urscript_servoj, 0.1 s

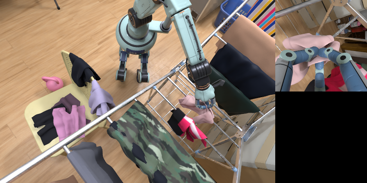R joints -32 13 95 21 23 22, 541 373 845, 41 52 -75, 91 -26 31, 4, tips 0 -13 145, 3 0 146, -14 4 144. Torso joints 6. Camera 745 -54 1552, -34 8 -94, -4 99 10
servoj([-0.5536, 0.2247, 1.6585, 0.3617, 0.4002, 0.3800])
rq_move(247)
set_thumb([0.000, -0.013, 0.145])
set_index([0.003, 0.000, 0.146])
set_middle([-0.014, 0.004, 0.144])
set_torso([0.006])

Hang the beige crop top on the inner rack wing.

servoj([-0.5508, 0.2353, 1.6744, 0.3919, 0.3767, 0.3455])
rq_move(213)
set_thumb([0.000, 0.010, 0.131])
set_index([-0.027, -0.015, 0.118])
set_middle([0.016, -0.010, 0.123])
